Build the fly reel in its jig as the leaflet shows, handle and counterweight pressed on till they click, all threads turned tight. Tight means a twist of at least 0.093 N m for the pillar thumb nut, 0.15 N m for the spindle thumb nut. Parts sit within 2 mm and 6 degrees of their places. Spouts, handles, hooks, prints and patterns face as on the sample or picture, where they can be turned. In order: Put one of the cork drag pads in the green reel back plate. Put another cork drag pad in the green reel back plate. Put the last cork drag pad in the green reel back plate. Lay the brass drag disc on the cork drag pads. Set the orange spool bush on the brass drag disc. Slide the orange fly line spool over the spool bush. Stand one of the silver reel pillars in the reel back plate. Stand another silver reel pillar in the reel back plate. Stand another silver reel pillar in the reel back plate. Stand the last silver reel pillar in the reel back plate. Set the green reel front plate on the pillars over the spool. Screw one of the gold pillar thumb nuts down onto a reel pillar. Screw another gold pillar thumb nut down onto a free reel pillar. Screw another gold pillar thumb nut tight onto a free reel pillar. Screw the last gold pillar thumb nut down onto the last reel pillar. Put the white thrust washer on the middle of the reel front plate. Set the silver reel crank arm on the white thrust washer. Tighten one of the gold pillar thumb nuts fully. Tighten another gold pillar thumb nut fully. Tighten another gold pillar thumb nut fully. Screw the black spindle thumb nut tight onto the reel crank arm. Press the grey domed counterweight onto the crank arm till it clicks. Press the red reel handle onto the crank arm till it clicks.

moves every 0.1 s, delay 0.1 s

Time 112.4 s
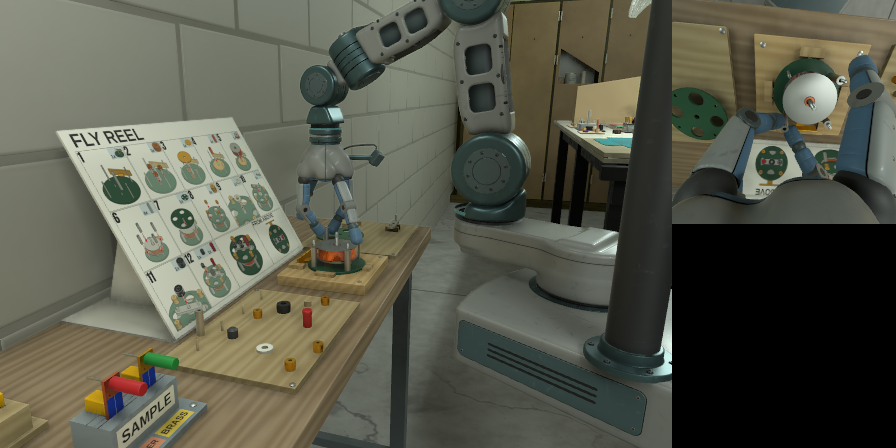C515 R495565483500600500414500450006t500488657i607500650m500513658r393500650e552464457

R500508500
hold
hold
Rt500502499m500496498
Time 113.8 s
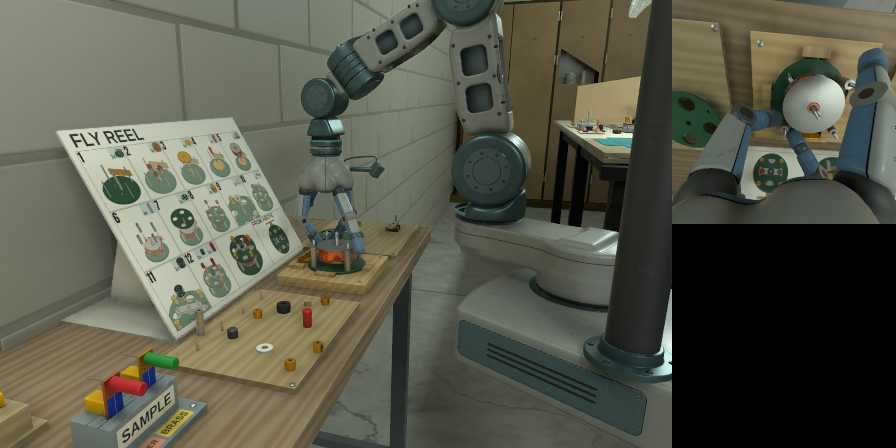C515 R495567483500600500414500450016t500483657i619500643m500518658r381500643e552464457

R495477491500506500500i504500497
R491478482500511500500
R487485475500515499500
R484494471500517499500r499500499e490499483
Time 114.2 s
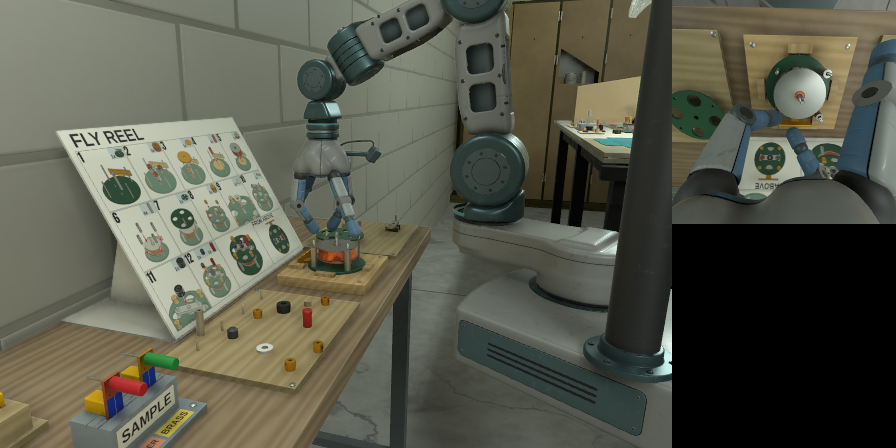C515 R493558478499600500408500460016t500482658i624500638m500518658r377500639e554464452

R483498470500518500500
R483500470500518500500
R484500470500518500500
R483500470500518500500
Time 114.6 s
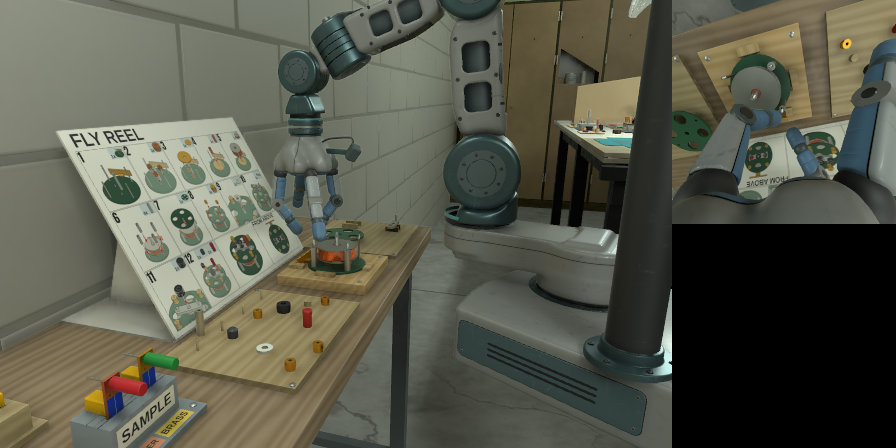C515 R485557465500600500401500485016t500482658i624500638m500518658r376500638e548464446

R483500470499518500500
R484500470499518500500
R484500470500518501500
R484500470500519501500
